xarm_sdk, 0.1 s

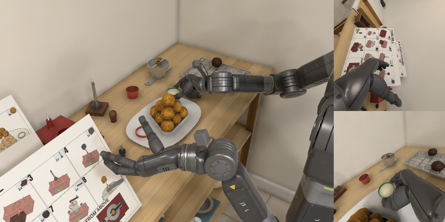R 593 -90 63, 66 38 -65, 51 -86 0, 30, tips 15 16 124, 14 77 125, 6 45 62, -10 43 56, -22 42 50. L 433 387 270, 97 -20 14, -24 -90 37, 96, tips 15 12 123, 21 -106 124, 4 -106 125, -13 -107 122, -28 -104 102. Base. Camera 45 801 772, 44 -66 -61, -84 -54 -1
right.set_servo_cartesian([593.4, -89.8, 63.0, 179.8, -49.8, 30.5])
right.set_gripper_position(266)
right.move_thumb(14.8, 15.8, 124.2)
right.move_index(14.5, 76.5, 125.2)
right.move_middle(6.3, 45.1, 62.4)
right.move_ring(-9.9, 43.2, 55.7)
right.move_little(-22.0, 42.1, 50.5)
left.set_servo_cartesian([433.1, 386.9, 269.9, 69.0, -66.4, 97.6])
left.set_gripper_position(850)
left.move_thumb(15.0, 12.0, 123.1)
left.move_index(21.1, -105.7, 124.2)
left.move_middle(4.0, -106.2, 125.3)
left.move_ring(-12.5, -106.9, 121.5)
left.move_little(-28.1, -104.4, 102.2)
base.move(0.0, 0.0, 0.0)

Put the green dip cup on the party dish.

right.set_servo_cartesian([592.4, -88.5, 57.3, 179.8, -49.8, 30.5])
right.set_gripper_position(133)
right.move_thumb(15.8, 28.8, 122.5)
right.move_index(15.9, 64.7, 123.4)
right.move_middle(6.3, 44.4, 63.0)
right.move_ring(-10.1, 43.4, 55.5)
right.move_little(-21.3, 41.3, 51.2)
left.set_servo_cartesian([433.2, 386.9, 269.8, 69.0, -66.4, 97.6])
base.move(0.0, 0.1, 0.0)
